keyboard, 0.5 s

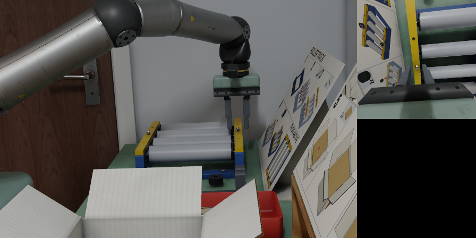R 128 310 1332, 0 100 0, -100 0 9, 29. Camera 400, -1 21 98, 100 6 0

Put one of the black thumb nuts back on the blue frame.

> a33 r33 s94 q23 z17
